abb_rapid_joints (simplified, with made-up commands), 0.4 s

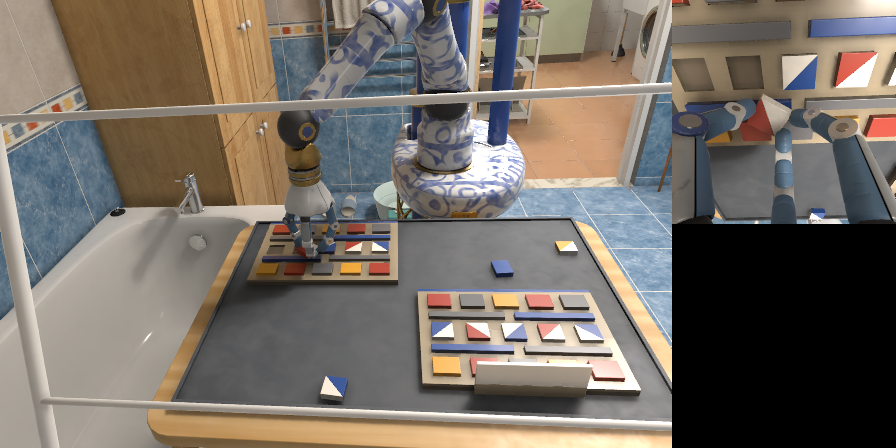R joints 13 36 -31 98 24 52 -113, 453 -282 60, 2 1 -100, 52 85 1, 30, tips 0 -40 146, 13 7 146, -12 6 146. Torso joints 470. Base. Camera 1231 -101 593, -84 -14 -52, -12 99 -8
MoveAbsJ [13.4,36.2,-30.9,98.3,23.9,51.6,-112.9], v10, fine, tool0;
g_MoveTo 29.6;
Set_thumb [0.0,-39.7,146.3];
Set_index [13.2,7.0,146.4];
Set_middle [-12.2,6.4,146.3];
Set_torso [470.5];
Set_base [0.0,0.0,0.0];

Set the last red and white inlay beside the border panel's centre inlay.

MoveAbsJ [23.7,32.8,-23.4,102.5,17.8,48.2,-144.5], v150, fine, tool0;
g_MoveTo 14.4;
Set_thumb [0.0,-34.7,145.3];
Set_index [11.6,2.9,144.7];
Set_middle [-10.9,4.6,144.9];
Set_base [0.0,-0.1,0.0];
